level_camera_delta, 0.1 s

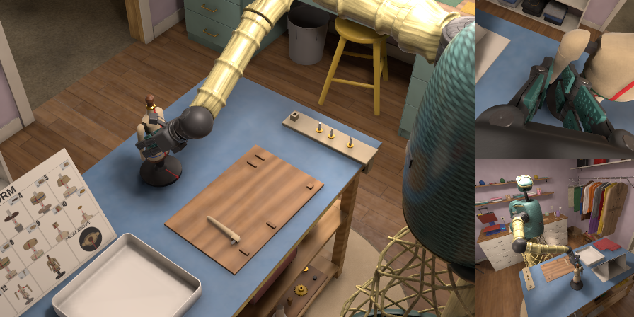R -281 1225 1235, -67 68 30, 48 8 87, 16. Base. Camera 1400, -1 72 69, 100 2 0

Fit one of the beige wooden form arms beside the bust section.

R501500501500500500484
